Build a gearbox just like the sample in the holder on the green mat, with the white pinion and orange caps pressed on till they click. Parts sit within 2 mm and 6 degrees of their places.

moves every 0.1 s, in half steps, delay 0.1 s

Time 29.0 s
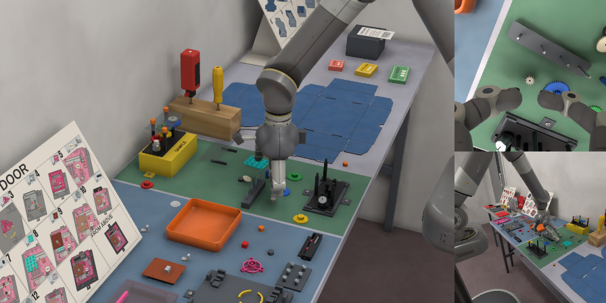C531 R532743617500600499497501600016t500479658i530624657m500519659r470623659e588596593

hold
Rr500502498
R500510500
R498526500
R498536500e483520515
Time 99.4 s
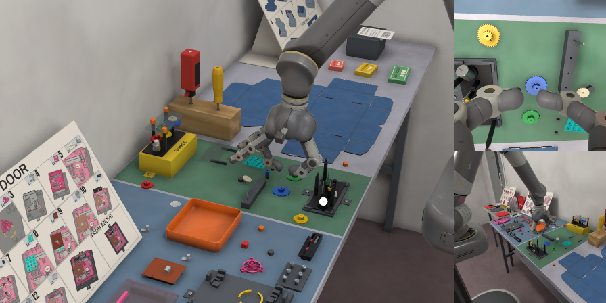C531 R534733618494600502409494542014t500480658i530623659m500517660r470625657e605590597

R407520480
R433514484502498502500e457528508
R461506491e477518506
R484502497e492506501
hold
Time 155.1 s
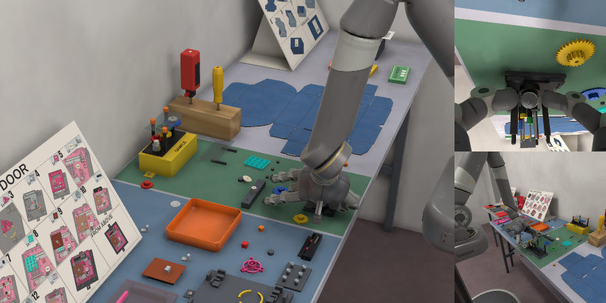C531 R559747608510582557404493528023t500475657i530625656m500522660r470623658e579596567

Rt500503500m500495500
Rt500503500m500495500
Rt500499500i500499501m500498499r500500501
Rt500501498i500494505m500496497r500495504
Rt500503497i500493506m500493495r500493506
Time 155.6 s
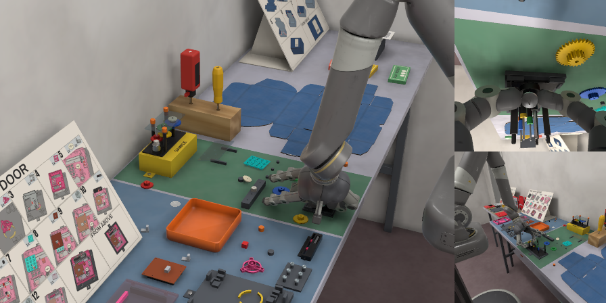C531 R559747608510582557404493528017t500478658i530624657m500518660r470625657e579595567

R500494500i500493506r500490508
R500482498t500505498i500492506m500492497r500493506
R500474496496504502500i500492506r500495503
R500474498486508505500i500492506r500497502
R500480502477510508500t500505499i500492505r500497502
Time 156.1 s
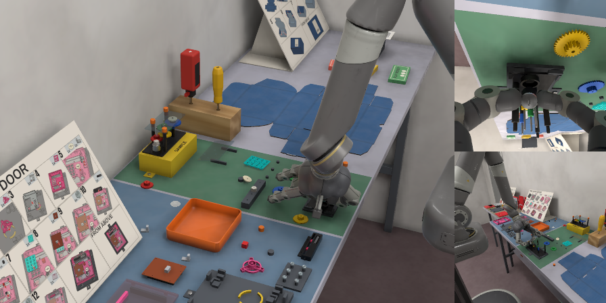C531 R559743607510585552405493531015t500479657i530612667m500517659r470609669e585591569

R500486504471514509500i500492505r500494504
R500490502467516513500i500492505r500495503
R498490504467516515500i500492505r500497501
R502490504467516515500i500492504r500499501
R500492504467518515500i500495502r500497501
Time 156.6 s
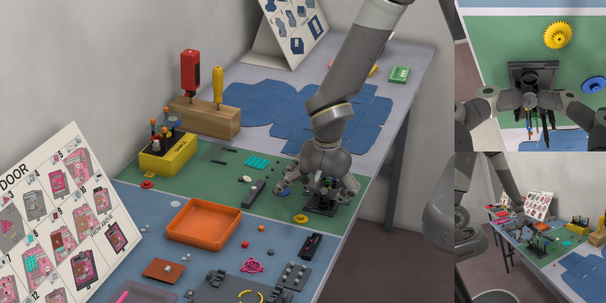C531 R559740607505597525411493546014t500479657i530600674m500517660r470605672e600585579

R500492504468518517500e545492534
R502492504468516519500i500497501r500499500e542494530
R502492502468516521500r500497501e543496536
R502494504470516521500i500497501r500495502e542500542
R501500506474514518500
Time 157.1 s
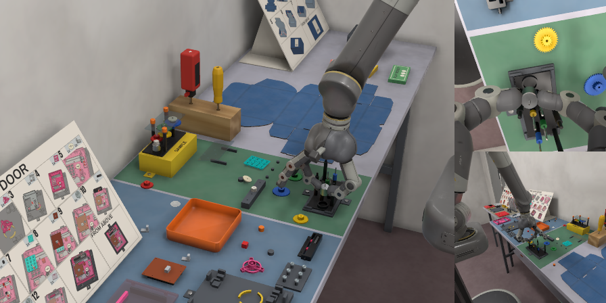C531 R559738607491600500420493560014t500479657i530596676m500517660r470601674e609584585

R501506510481510514500r500495502
R501506512489506509500
hold
R500502500498502502500
hold
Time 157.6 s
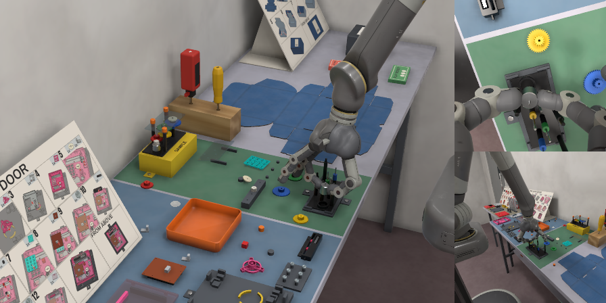C531 R559739609482598489425494566014t500479657i530594676m500517660r470595676e616585595

hold
hold
hold
R498520498498498498500
R498538498496498496500
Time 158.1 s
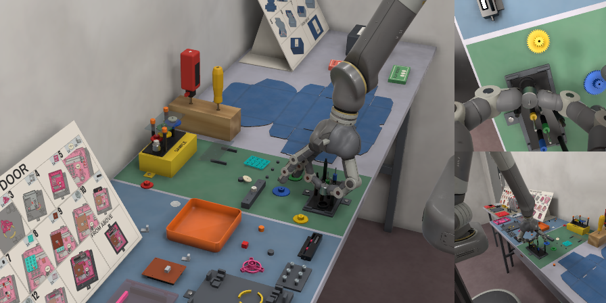C531 R559739609482598489425494566014t500479657i530594676m500517660r470595676e616585595

R498536500496498496500
R502524502498500498500
R502514500
R500510502
R500506502
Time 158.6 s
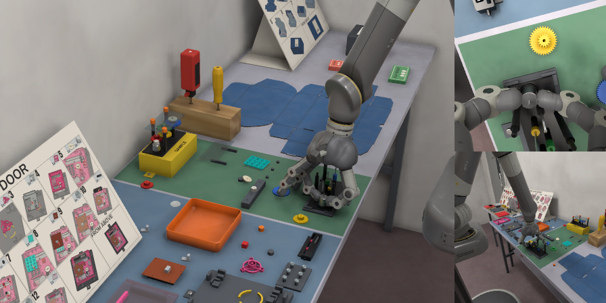C531 R559747609485598486424497565014t500479657i530594676m500517660r470595676e610590602

hold
hold
R500504500
R500506500
hold
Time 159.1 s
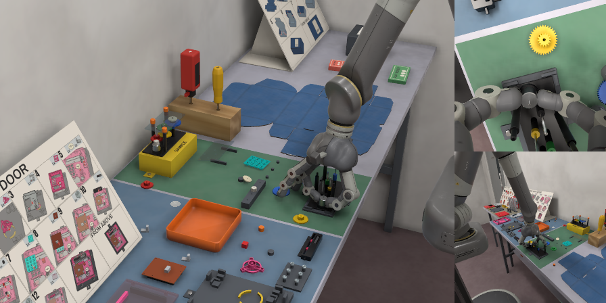C531 R559748609485598487424497565014t500479657i530594676m500517660r470595676e610591603

R500504500
hold
hold
R500500500
R500496500
R500496500
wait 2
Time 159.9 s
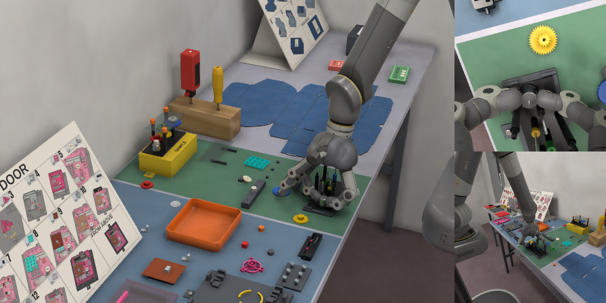C531 R559747609485598487424497565014t500479657i530594676m500517660r470595676e610590603

R500504500
R500508500
hold
R500504500
hold
